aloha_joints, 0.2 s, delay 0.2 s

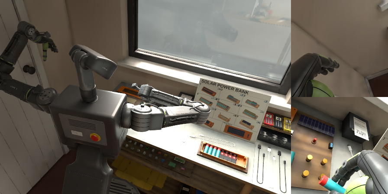R joints 68 56 -74 144 49 -109 112, 352 -204 136, -4 10 -99, 85 -53 -9, 13, tips 16 32 124, 23 60 126, 7 60 125, -10 43 56, -22 41 51. L joints 110 83 -67 102 89 -97 18, 402 447 394, 0 0 -100, -100 0 0, 96, tips 15 12 123, 21 -106 124, 4 -106 125, -13 -107 122, -28 -104 102. Torso joints 389. Base. Camera -603 -380 1006, 77 17 -62, 24 -97 3
[1.923, 1.450, -1.172, 1.774, 1.559, -1.684, 0.317, 1.00, 0.015, 0.012, 0.123, 0.021, -0.106, 0.124, 0.004, -0.106, 0.125, -0.013, -0.107, 0.122, -0.028, -0.104, 0.102, 1.186, 0.974, -1.291, 2.516, 0.863, -1.898, 1.949, 0.13, 0.016, 0.032, 0.124, 0.023, 0.060, 0.126, 0.007, 0.060, 0.125, -0.010, 0.043, 0.056, -0.022, 0.041, 0.051, 0.389, 0.000, 0.000, 0.000]

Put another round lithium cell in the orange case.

[1.924, 1.450, -1.171, 1.775, 1.559, -1.685, 0.318, 1.00, 0.015, 0.012, 0.123, 0.021, -0.106, 0.124, 0.004, -0.106, 0.125, -0.013, -0.107, 0.122, -0.028, -0.104, 0.102, 1.175, 1.016, -1.280, 2.512, 0.872, -1.883, 1.948, 0.00, 0.017, 0.045, 0.120, 0.022, 0.052, 0.123, 0.006, 0.053, 0.122, -0.010, 0.044, 0.056, -0.021, 0.041, 0.052, 0.389, 0.000, 0.000, 0.000]
